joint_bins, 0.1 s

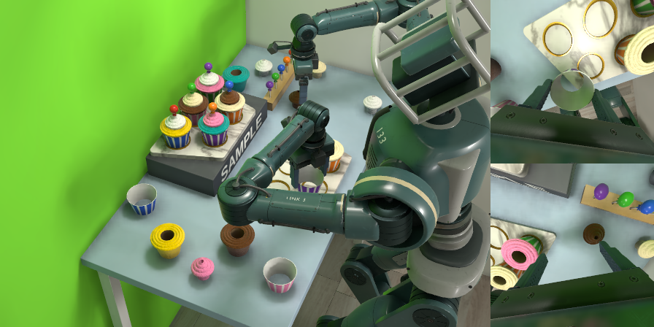R joints 92 64 -95 103 90 -87 11, 447 -327 119, 0 0 -100, 46 -89 0, 99. L joints 82 14 -88 118 84 -94 67, 299 -12 112, 0 0 -100, -60 -80 0, 75. Torso joints 366. Base. Camera -69 1121 1381, 30 -63 -72, -91 -42 -2

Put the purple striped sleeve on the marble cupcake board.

128 127 125 116 130 130 114 230 130 118 129 120 129 127 126 171 126 128 128 128
